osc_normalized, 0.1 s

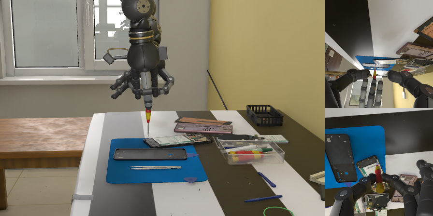R 339 99 805, 10 7 -99, -4 100 6, 5, tips 0 -13 144, 23 78 145, 0 11 146, -23 78 145. L 348 270 788, 0 -71 -71, 100 0 0, 29, tips 0 24 129, 23 -102 129, 0 -23 131, -23 -103 129. Base. Camera 322 -1054 1051, 4 97 -22, 100 -4 0

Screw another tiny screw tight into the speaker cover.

[-0.004, 0.005, -0.003, -0.004, 0.002, 0.345, 1.00, 0.000, 0.000, 0.000, 0.000, 0.000, 0.000, 0.000, 0.000, 0.000, 0.000, 0.000, 0.000, 0.000, 0.000, 0.000, 0.000, 0.000, 0.000, 0.54, 0.000, 0.000, 0.000, 0.000, 0.000, 0.000, 0.000, 0.000, 0.000, 0.000, 0.000, 0.000, 0.000, 0.000, 0.000]
